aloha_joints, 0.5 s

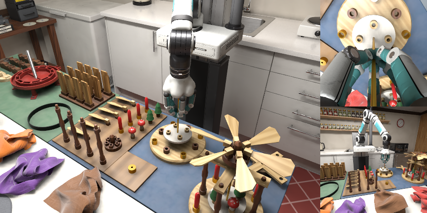R joints -28 29 107 -2 44 -52, 531 241 985, -1 -2 -100, 15 99 -2, 2, tips 0 -8 146, 8 -2 146, 6 7 147, -5 8 147, -9 -2 147. Torso joints 753. Base. Camera 1142 616 1509, -66 -49 -57, -58 81 -2
[-0.496, 0.504, 1.873, -0.029, 0.769, -0.901, 0.01, 0.000, -0.008, 0.146, 0.008, -0.002, 0.146, 0.006, 0.007, 0.147, -0.005, 0.008, 0.147, -0.009, -0.002, 0.147, 0.753, 0.000, 0.000, 0.000]

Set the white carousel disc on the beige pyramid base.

[-0.495, 0.524, 1.872, -0.026, 0.751, -0.871, 0.00, -0.001, -0.002, 0.142, -0.002, 0.001, 0.140, 0.002, 0.000, 0.142, 0.000, 0.001, 0.142, -0.003, 0.000, 0.143, 0.753, 0.000, 0.000, 0.000]
